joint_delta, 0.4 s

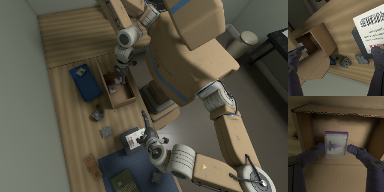R joints 135 9 -112 131 -58 14 127, 307 -128 122, 17 -2 -99, 14 99 0, 39, tips 0 -28 146, 0 28 146. L joints 122 55 -109 115 -52 36 40, 352 184 174, -8 -60 -80, 55 64 -53, 126, tips 0 75 146, 0 -74 147. Torso joints 422. Base. Camera 440 237 828, -27 -26 -93, -85 52 10

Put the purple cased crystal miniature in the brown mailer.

R457472485521502432531485t500510497i500485496 L500500500499500500500500 B500500500
